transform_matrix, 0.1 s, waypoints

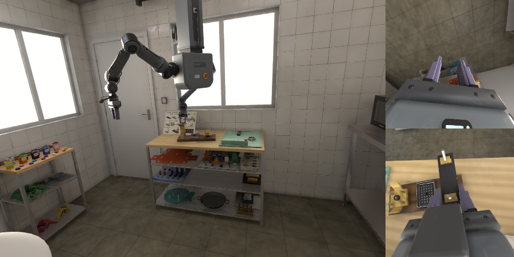R 414 -185 196, -46 54 -71, 76 65 0, 43. L 169 619 416, 0 0 -100, 100 0 0, 40. Base. Camera -1230 1140 655, 72 -64 -25, -68 -73 -7
right matrix: -0.459 0.759 -0.462 0.414 0.537 0.651 0.536 -0.185 0.708 -0.002 -0.706 0.196; gripper: 0.043
left matrix: 0.001 1.000 0.000 0.169 1.000 -0.001 0.001 0.619 0.001 0.000 -1.000 0.416; gripper: 0.040
base: 0.000 0.000 0.000

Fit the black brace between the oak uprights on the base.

right matrix: -0.451 0.767 -0.455 0.414 0.543 0.641 0.542 -0.185 0.708 -0.002 -0.706 0.193; gripper: 0.033
left matrix: -0.002 1.000 0.000 0.169 1.000 0.002 -0.005 0.619 -0.005 0.000 -1.000 0.416
